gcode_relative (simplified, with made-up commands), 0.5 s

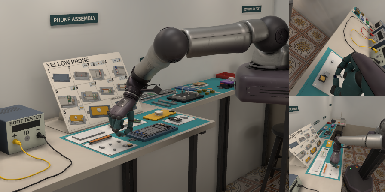R 538 64 33, 1 0 -100, 44 90 0, 1, tips 17 34 106, 19 56 109, 6 44 66, -10 42 59, -21 41 54. Camera 58 1382 525, 28 -93 -24, -96 -29 0

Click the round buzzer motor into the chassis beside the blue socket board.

G91 G1 X-36.9 Y-69.0 Z-14.4 A0.0 B-0.1 C-0.6 S0.2
